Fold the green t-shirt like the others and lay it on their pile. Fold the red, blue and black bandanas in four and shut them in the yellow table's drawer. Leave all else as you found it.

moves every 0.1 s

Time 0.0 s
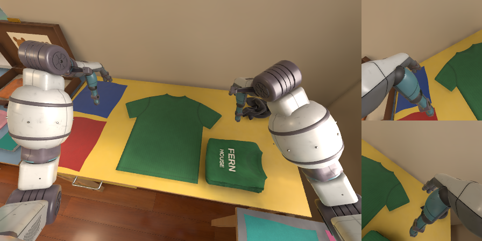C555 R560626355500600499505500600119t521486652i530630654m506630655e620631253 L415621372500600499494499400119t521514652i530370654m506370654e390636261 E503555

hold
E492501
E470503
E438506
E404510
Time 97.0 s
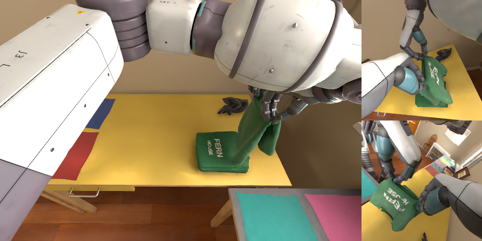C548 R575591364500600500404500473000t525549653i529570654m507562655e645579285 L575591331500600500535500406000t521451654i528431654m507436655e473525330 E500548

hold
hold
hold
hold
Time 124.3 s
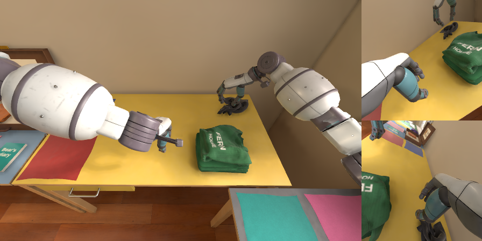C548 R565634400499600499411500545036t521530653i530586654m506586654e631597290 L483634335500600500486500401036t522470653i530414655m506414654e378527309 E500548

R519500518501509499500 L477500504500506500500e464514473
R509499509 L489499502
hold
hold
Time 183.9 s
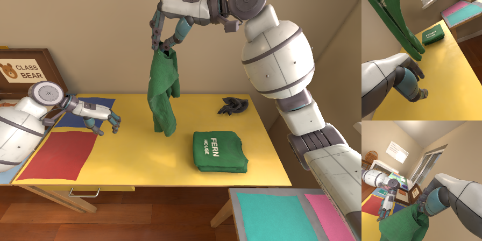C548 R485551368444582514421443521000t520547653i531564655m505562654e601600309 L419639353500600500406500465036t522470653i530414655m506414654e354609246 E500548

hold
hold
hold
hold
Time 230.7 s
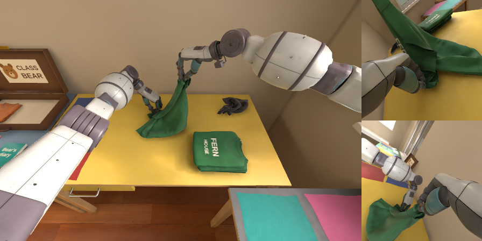C548 R504596398470594517418466546000t519548654i529565655m506565654e629563307 L459670419500600500402500517000t522447653i529428654m506433654e428594320 E500548

R501493499 L482480497500493499500
R501489498501500501500 L476471496499491498500
R501488497 L478467495500492497500e464507486
R503490497 L479467494500492497500
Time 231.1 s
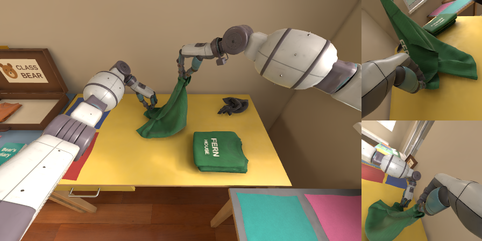C548 R505593398469594518419465546000t519548654i529565655m506565654e630562306 L452660417503600500400503507000t522447653i529428654m506433654e415599314 E500548

R503491498 L480468494500492497500
R502490498500500501500 L480469494499493496500
R502490498 L479469493500494496500
R502491498 L479469492500494496500
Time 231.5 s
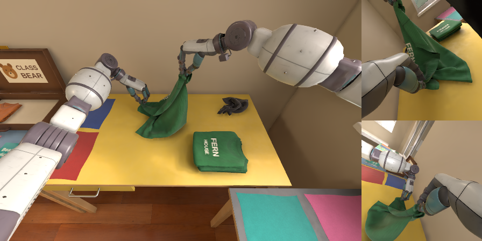C548 R506589396469593518419464546000t519548654i529565655m506565654e631561305 L444647415507600501400507497000t522447653i529428654m506433654e403600308 E500548

R503491498 L479470491500494496500
R503491498501500501500e504494498 L479470491500494496500
R503491498 L479470490500494496500
R503492497 L480470489500494496500
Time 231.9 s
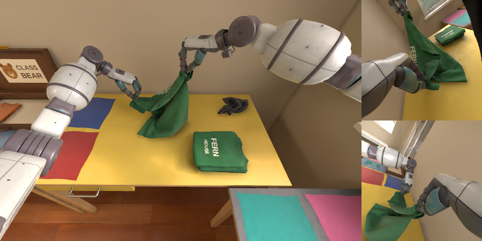C548 R507585396468593519419463546000t519548654i529565655m506565654e633559304 L435635411512599502401512489000t522447653i529428654m506433654e394601303 E500548

R502491497500499500500 L481469489501494495500
R502492497 L481470489501494496500
R502492497500499501500 L481471488500495496500
R503491497 L482469489500495496500e480495487
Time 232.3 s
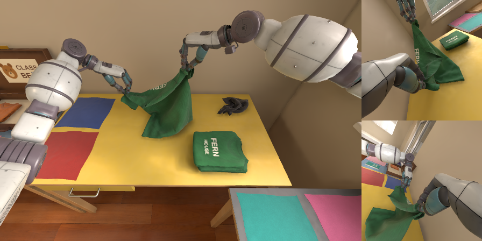C548 R508581395467593518419462545000t519548654i529565655m506565654e634558303 L428622407517598505403518481000t522447653i529428654m506433654e386602297 E500548

R504491498 L482469489500494496500
R503491498 L483469488500494496500
R503491497 L483470488500494495500
R502490497501500501500 L484468489501495495500
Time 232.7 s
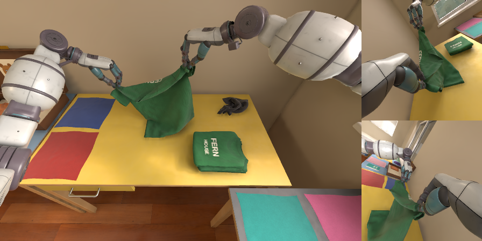C548 R509578394466592518419462545000t519548654i529565655m506565654e635557303 L421610402522597507407523473000t522447653i529428654m506433654e378600291 E500548

R503490497 L484468489501495496500
R503491497 L486467489501495496500
R503490496500499501500 L486467489501495496500
R502490496 L486467489501496496500
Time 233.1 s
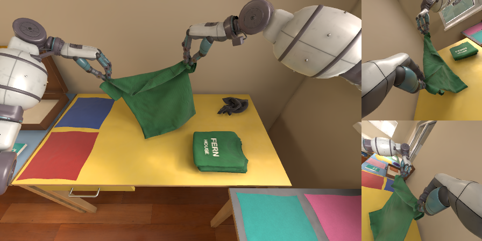C548 R510574392465592519420460544000t519548654i529565655m506565654e636556302 L415596398527596510410529467000t522447653i529428654m506433654e372599287 E500548

R502490496 L486467488501496496500
R502489496 L487467489502496496500
R502489495501499501500 L488467489502496496500
R503490495e504495497 L488466489502496496500
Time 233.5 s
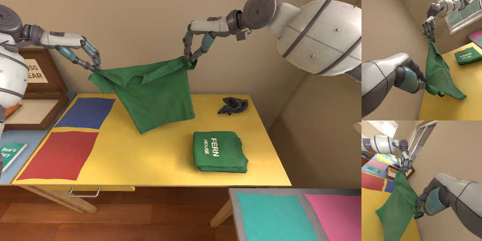C548 R511570391464591519419459543000t519548654i529565655m506565654e637555301 L410583394531594515414535462000t522447653i529428654m506433654e368596284 E500548

R503490496 L489466488501496496500
R503489496 L489466488501496496500
R502489495500500501500 L490467489501496496500
R501491496 L492474492501497497500
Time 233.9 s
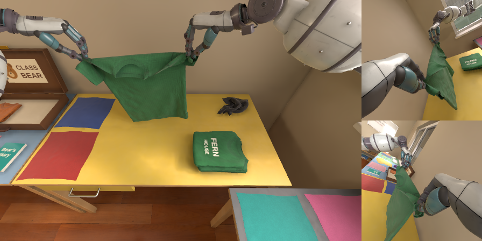C548 R512565389463591519420458543000t519548654i529565655m506565654e639553300 L406569389535592518418540458000t522447653i529428654m506433654e364593281 E500548

R501495497 L495483494501498498500
L498492497
L499498499500500499500
R500500501
